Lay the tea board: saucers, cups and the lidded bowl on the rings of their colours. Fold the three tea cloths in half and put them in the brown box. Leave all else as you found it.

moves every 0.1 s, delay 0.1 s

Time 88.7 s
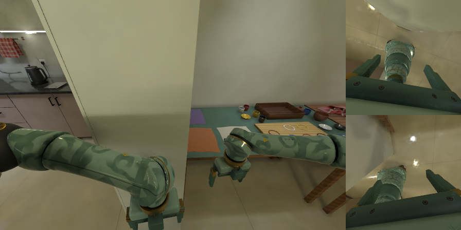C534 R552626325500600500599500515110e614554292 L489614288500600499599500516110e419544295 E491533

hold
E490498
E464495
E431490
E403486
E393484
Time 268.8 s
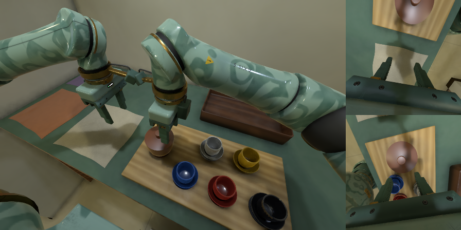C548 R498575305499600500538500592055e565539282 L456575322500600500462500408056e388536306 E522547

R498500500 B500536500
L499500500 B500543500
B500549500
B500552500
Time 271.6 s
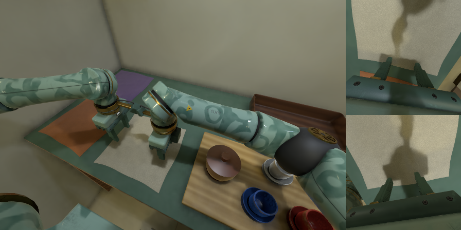C548 R494603307500600500536500593055e561556280 L452604324500600500463499407056e384545301 E522547

R500513499 L500513499
L500506499
R500502500
L500499500
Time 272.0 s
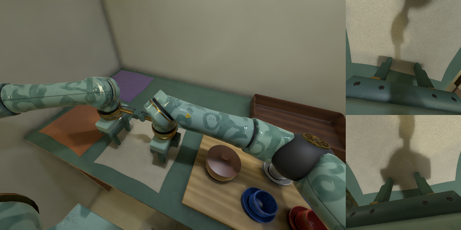C548 R494608307500600500536500593055e561559279 L452609324500600500464500407056e384547301 E522547

hold
R500499499
hold
R500500499 L500500499
R500501500 L500501499
R500502500 L500502499
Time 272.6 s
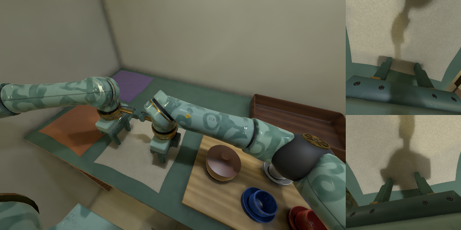C548 R494608307500600500536500593055e561559279 L452609324500600500464500407056e384547301 E522547

R500502499 L500502500
R500503499 L500503500
R500503499500500500497
R500503499500500500496 L500502499500500500497
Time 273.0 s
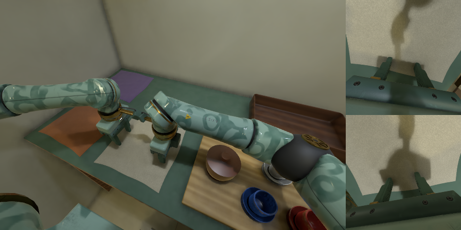C548 R494609307500600501536499593055e561560279 L452610324500600500464500407056e384548301 E522547

R500502499 L500503500
hold
R500502500499500500503 L500502500
R500502500499500500497 L500502500501500500495
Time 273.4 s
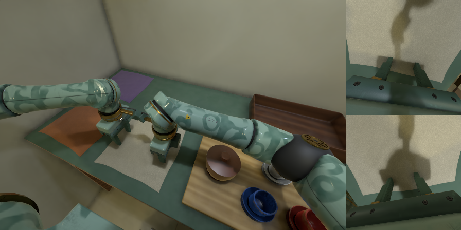C548 R494609307500600501536499593053e561560279 L452610324500600500463499407054e384548301 E522547

hold
hold
hold
R500503499500500500494 L500502501500500499494
hold
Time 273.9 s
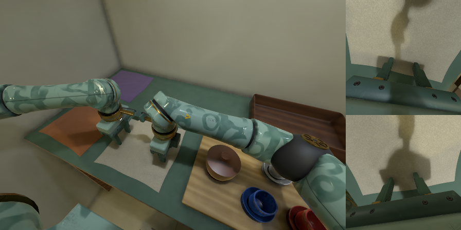C548 R494609307500600500536500593049e561560279 L452610324499600500463500407049e384548301 E522547

R501502499
hold
R500502500499500500494 L500501501501500500493
hold
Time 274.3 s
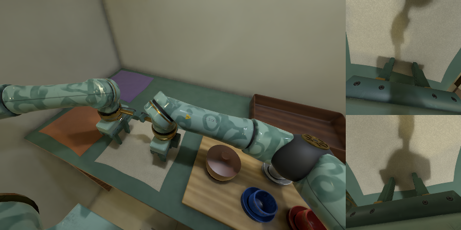C548 R494609307500600501536499593043e561560279 L452610324500600499463500407044e384548301 E522547

L500502500
hold
R500503499500500500494 L500502500500500500494
hold
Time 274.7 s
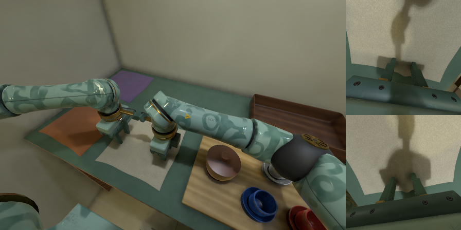C548 R494609307500600500536500593038e561560279 L452610324500600500463500407038e384548301 E522547

R500502499 L500502501
hold
R500502499499500500494 L500502501500500500494
hold
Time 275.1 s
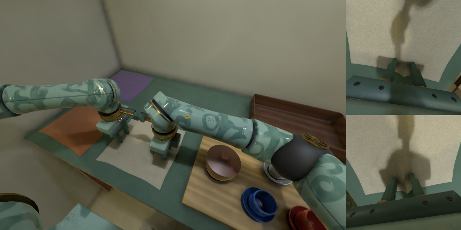C548 R494609307500600500536499593027e561560279 L452610324500600500463500407028e384548301 E522547

R501503500
hold
R500502500500500500494 L500502500501500500494
hold
R500503499
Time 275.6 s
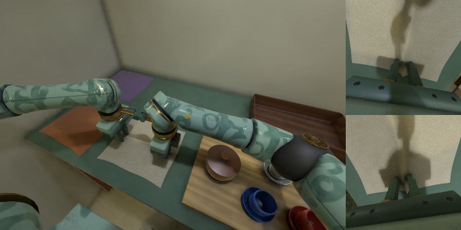C548 R494609307500600500536500593022e561559279 L452610324499600500463500407022e384548301 E522547

hold
R500502499500500500494 L500502501500500499494
hold
hold
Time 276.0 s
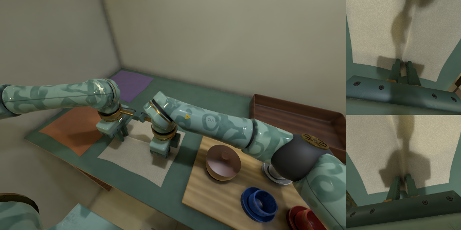C548 R494609307500600501536499593016e561560279 L452610324500600500463500407017e384548301 E522547

hold
R501503500499500500494 L500502501500500500493
hold
hold
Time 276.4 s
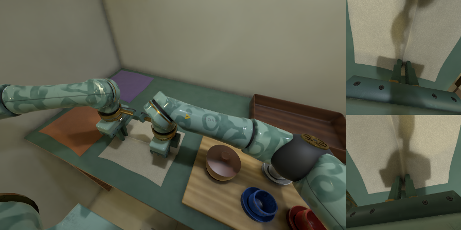C548 R494609307500600500536500593011e561560279 L452610324500600500463500407011e384548301 E522547

hold
R501502500500500500496 L499503500500500500497
hold
R500502499500500500503 L499502500
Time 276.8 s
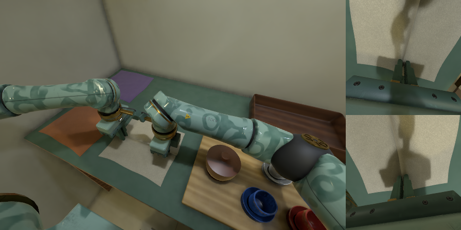C548 R494609307500600500536500593004e561560279 L452610324500600500463500407007e384548301 E522547

R500503499
R500503499500500500495
hold
R501502499
hold
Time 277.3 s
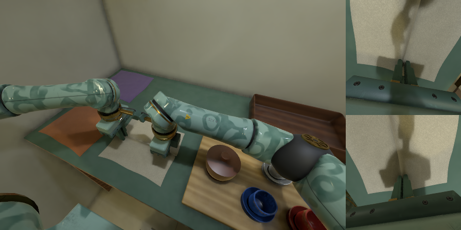C548 R494609307500600501536499593002e561560279 L452610324500600500464500407007e384548301 E522547

hold
R500503499
hold
hold
R500502499 L500503500
hold
L499502500
R500503499
hold
hold
R500502499
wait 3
R500503499
L500503500
hold
R500502499 L499502500
hold
hold
R500503499
hold
hold
R500502499 L500503500
hold
L499502500
R500503499
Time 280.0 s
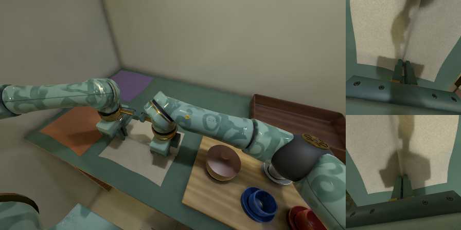C548 R494609307500600501536499593002e561560279 L452610324500600500464500407007e384548301 E522547

hold
hold
R500502499
hold
L500503500
hold
R500503499 L499502500
hold
hold
R500502499
hold
hold
R500503499
hold
L500503500
R500502499
hold
L499502500
R500503499
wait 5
R500501499 L500501500
R500493499 L500493500
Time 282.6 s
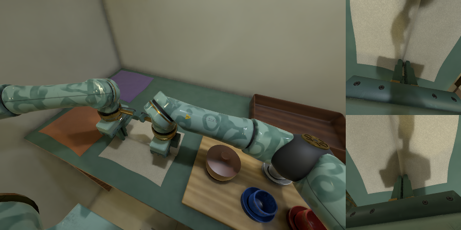C548 R494609307500600501536499593002e561560279 L452610324500600500464500407007e383548301 E522547

R500483499499501500500 L499483500
R501474499 L499474500501500500495
R500471499 L500471500
R500471499 L500470500
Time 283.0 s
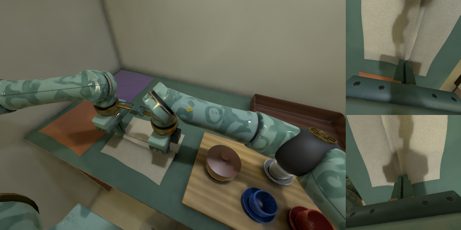C548 R494601307500600500537500593002e561556280 L452603324500600501463501407003e383546300 E522547

R500470500 L500470500
R500470500 L500470500
R500470500499501500500 L500470500499501501500
R501471500 L501471501
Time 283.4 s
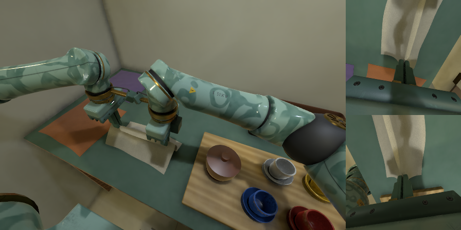C548 R494590307500600500537500593002e561548281 L452592324500600501463501407003e383542301 E522547

R502471502 L502471502
R504472504 L504472504500500500500
R505473507 L505473507
R507474509 L507474509
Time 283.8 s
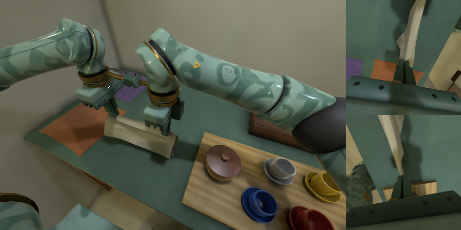C548 R495577308500600499538501593002e561539282 L453578326500600500463500407003e385539303 E522547

R509475511 L508475510
R509477512 L509477511
R509479511 L508479511
R507484509 L506483509
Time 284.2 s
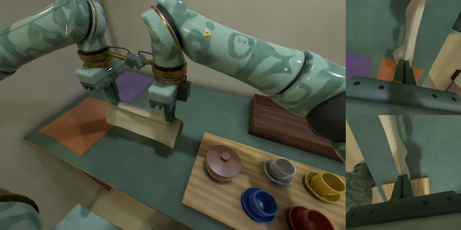C548 R498568312500600499538501593002e562531282 L455569330500600500463500407003e390535308 E522547

R505488507 L505487506
R502493503 L503493503
hold
hold
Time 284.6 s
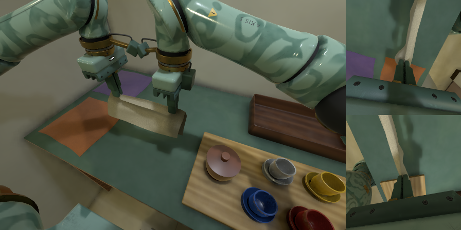C548 R500563315500600499538501593002e562527281 L458564333500600500463500407003e393532311 E522547

hold
hold
hold
hold
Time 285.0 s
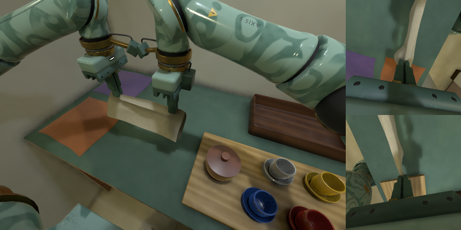C548 R500563315500600499538501593002e562527281 L458564333500600500463500407003e393532311 E522547

hold
hold
hold
hold
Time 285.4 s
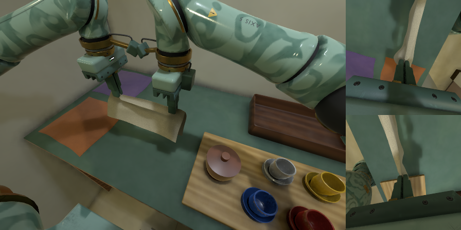C548 R500563315500600499538501593002e562527281 L458564333500600500463500407003e393532311 E522547

hold
hold
hold
hold
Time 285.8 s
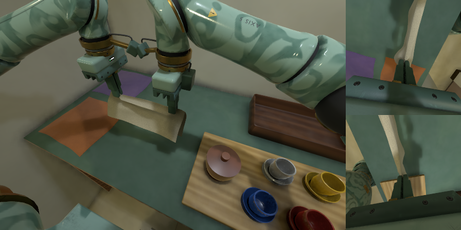C548 R500563315500600499538501593002e562527281 L458564333500600500463500407003e393532311 E522547

hold
hold
hold
hold
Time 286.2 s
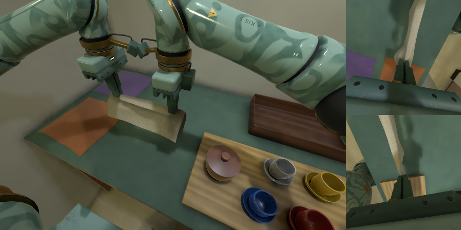C548 R500563315500600499538501593002e562527281 L458564333500600500463500407003e393532311 E522547

hold
hold
R508499504501500500500 L507498504501500500500
R517498510502500500500 L516497509502500499500
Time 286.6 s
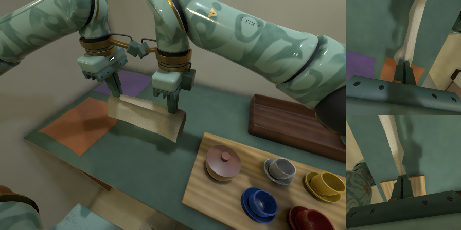C548 R500563315500600499538501593002e562527281 L458564333500600500463500407003e393532311 E522547

R525496515503500500500 L525497515502500499500
R530496518503500499500 L529496517503500499500
R532495519504500498500 L532495519504500499500
R534495519504500498500 L534495519504500498500
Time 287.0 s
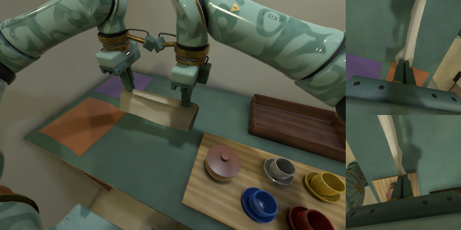C548 R511562321501600503538497593002e568525280 L468563339501600503463503407003e401531316 E522547

R535496517504500498500 L535496517503500498500
R535497514504501499500 L535496513504500498500
R535497508503501499500e524502493 L535497507
R536497501502500499500e527503491 L536497502503501499500
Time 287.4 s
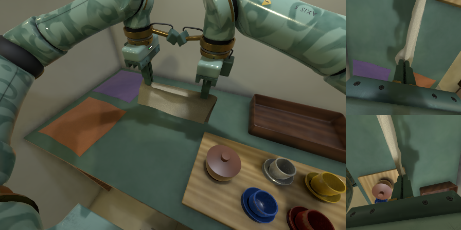C548 R523561327502600508538492592002e576524278 L481561345502600507463507407003e414531323 E522547

R538499496 L537498496502501499500
R538499492501500499500 L538499492502500499500
R538500490501500499500 L538499490502500499500
R537499489501500499500 L538499490502500499500
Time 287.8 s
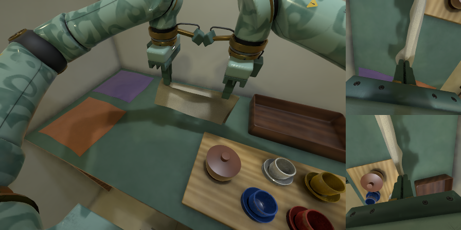C548 R539560327503599510538489592002e588525273 L496561344503599510462510408003e427529326 E522547

R535500490501500499500 L536499490e532502504
R532499491501500499500 L532499491502500499500e528501502
R528499492501500499500 L527500492e525501501
R523499493 L523499493501500499500e521500500
